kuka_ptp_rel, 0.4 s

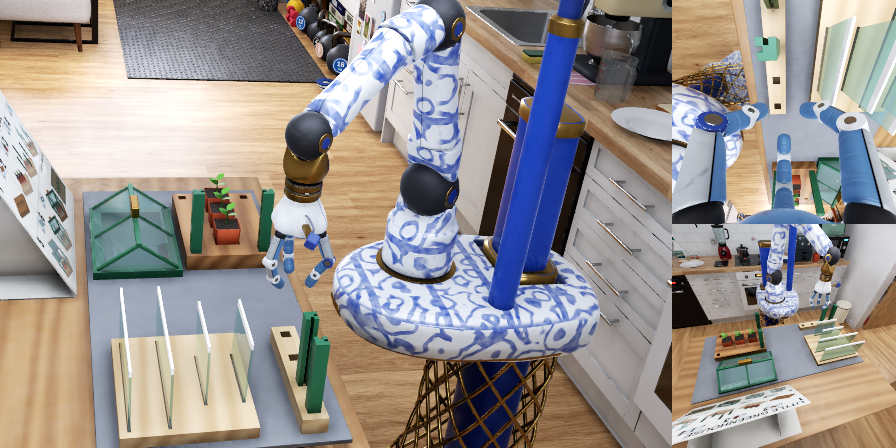R joints -37 6 -3 116 0 58 64, 364 206 1076, 0 0 -100, 87 -50 0, 42, tips 0 -29 146, 25 14 147, -25 14 146. Torso joints 577. Base. Camera 708 1489 1873, -27 -85 -46, -96 24 12

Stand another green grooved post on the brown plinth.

PTP_REL {A1 -4.59, A2 3.76, A3 3.30, A4 -3.64, A5 -0.87, A6 0.22, A7 8.37}
GRIP(41.5)
